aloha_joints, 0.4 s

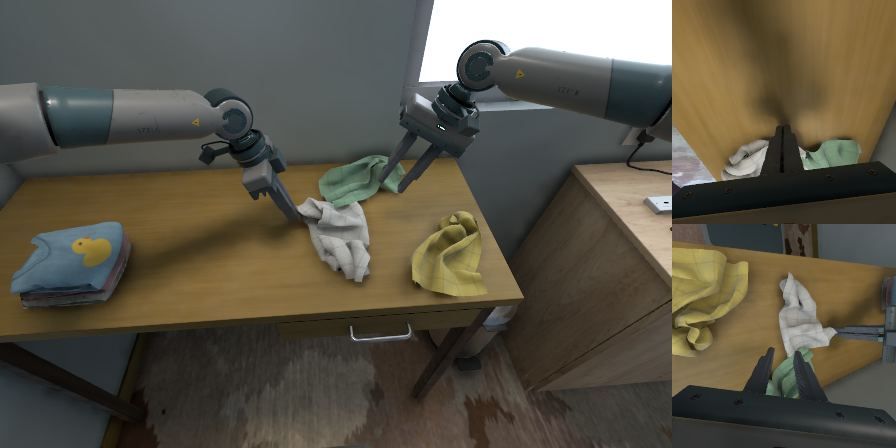R joints 91 45 -94 96 -72 67 -118, 640 -167 961, 0 44 -90, 26 87 43, 36. L joints 92 28 -106 92 -79 58 -29, 641 51 882, -1 -32 -95, 100 3 -2, 2. Torso joints 697. Base. Head -5 49. Camera 135 -7 1419, 65 -5 -75, -8 -100 0
[1.608, 0.484, -1.853, 1.602, -1.372, 1.018, -0.501, 0.02, 1.590, 0.788, -1.642, 1.673, -1.258, 1.161, -2.066, 0.28, 0.697, 0.000, 0.000, 0.000, -0.081, 0.851]

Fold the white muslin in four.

[1.598, 0.525, -1.845, 1.613, -1.358, 1.007, -0.538, 0.00, 1.588, 0.788, -1.643, 1.673, -1.260, 1.160, -2.066, 0.28, 0.698, 0.000, 0.000, 0.000, -0.082, 0.851]
